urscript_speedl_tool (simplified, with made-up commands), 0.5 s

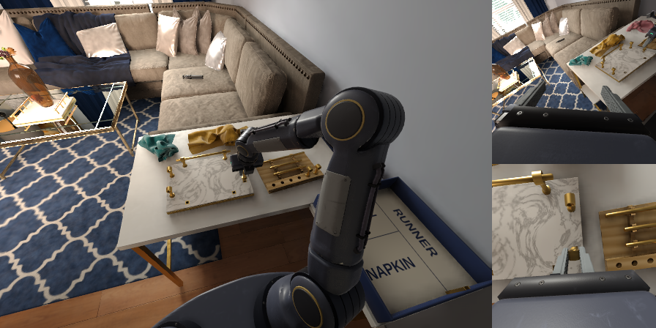R -5 588 497, -8 95 30, 97 0 25, 20. L -551 299 158, 12 42 90, 88 38 -29, 110. Base. Head -19 47. Camera 669, 0 74 68, 100 0 0

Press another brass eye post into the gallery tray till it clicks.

right: speedl(in_tool([-0.004, 0.001, 0.015, 0.00, 0.00, 0.00]), a=5)
right: rq_move(254)
left: speedl(in_tool([0.000, 0.000, 0.000, 0.00, 0.00, 0.00]), a=5)
left: rq_move(0)
set_base([0.000, 0.000, 0.000])
set_head([0.00, 0.00])
